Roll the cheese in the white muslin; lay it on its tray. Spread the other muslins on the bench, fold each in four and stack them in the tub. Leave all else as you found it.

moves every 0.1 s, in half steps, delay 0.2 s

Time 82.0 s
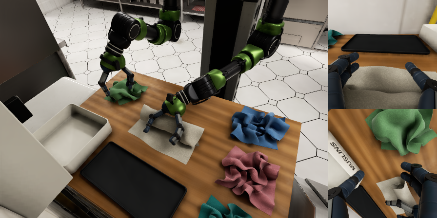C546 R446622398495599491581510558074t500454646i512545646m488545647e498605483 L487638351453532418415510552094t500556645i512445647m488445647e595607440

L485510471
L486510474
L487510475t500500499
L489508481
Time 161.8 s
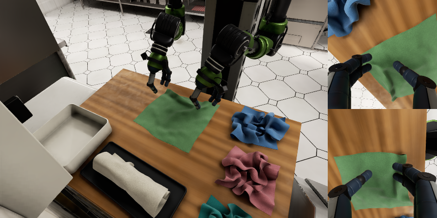C546 R486629405499600498561502580040t500471645i512528646m488528646e507607499 L529629377500600498408499460042t500530646i512471647m488471647e600607443

R443516437504498498500t500501500i500499500m500499500 L450516418502480497500t500498500i500501500m500501500
R446524439t500499500i500499500m500499500 L454524420501482498500t500500499i500501500
R450532442500498500500t500500499 L455532421500484500500i500501500m500501500
R455540445t500499500 L460540429499486502500
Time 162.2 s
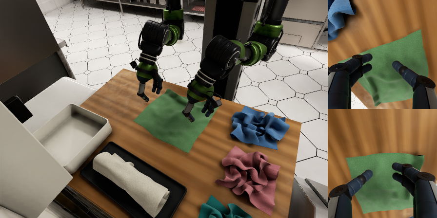C546 R477631395502600502560497580039t500472646i512528647m488528647e504606487 L521631364503600502413503451040t500529646i512472647m488472647e590605432

R460544451499498502500t500501500 L464544437499490502500
R469540459499498502500 L470540450497492501500t500499501
R479534470 L479532463
R487520482 L488520478
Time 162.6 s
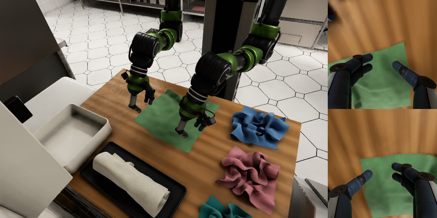C546 R469637386502600503559497581038t500471645i512527647m488527647e501604479 L515637352503600503417504444039t500529645i512473647m488473647e583602424

hold
Rt500499500
hold
hold
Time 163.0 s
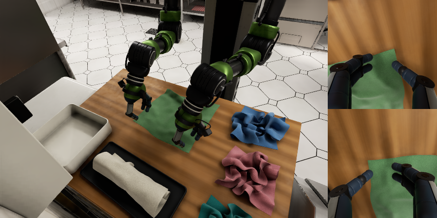C546 R466641382501600503558497581037t500472645i512527647m488527647e500604476 L512641347503600502418503442038t500528646i512473647m488473647e581601421

R502502501 L499502502
R502504501 L498504503
R501508503 L497508505
R502512504 L496510507
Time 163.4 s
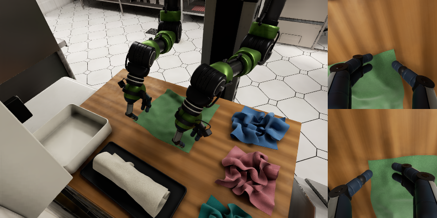C546 R466641382501600502558497581038t500471645i512527647m488527647e500604476 L512641347503600501418503442038t500528646i512473647m488473647e581601420

R502514504 L497514508
R502518504 L498516506
R502518501 L500518504
R502518501 L499516502
